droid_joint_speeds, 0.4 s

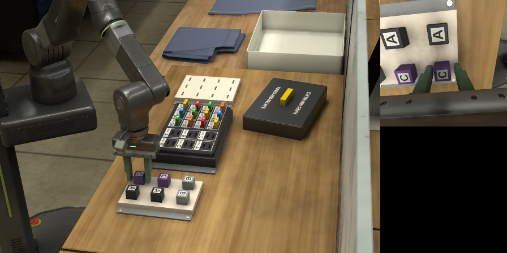R joints 70 53 73 0 54 -128, 198 -562 39, 0 0 -100, -85 52 1, 39. Torso joints 487. Base. Camera -72 -1904 963, 26 83 -50, 95 -32 -4

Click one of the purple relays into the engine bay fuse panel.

[0.00, 0.00, 0.00, 0.00, 0.00, 0.00, 1.00, 0.000, 0.000, 0.000, 0.000]
